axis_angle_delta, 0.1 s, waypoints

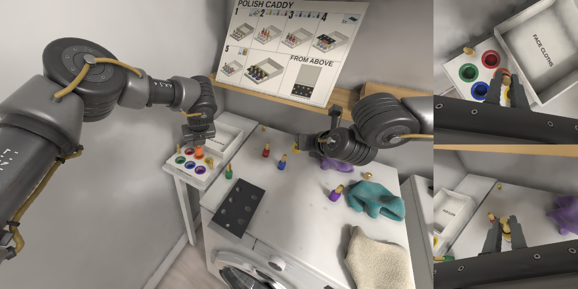R 584 -308 180, 83 -1 -56, -1 -100 0, 15. L 679 40 95, 43 9 -90, 19 -98 0, 15. Base. Head -3 41. Camera 134 -5 562, 75 -4 -66, -5 -100 0

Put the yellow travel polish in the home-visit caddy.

right position: 0.0 0.0 0.0; gripper: 1.1
left position: -0.1 0.1 -0.6; rotation: 0.01 -0.21 -0.98 0.6; gripper: 1.3
base: 0.0 0.0 0.0
head: 0.9 -0.6
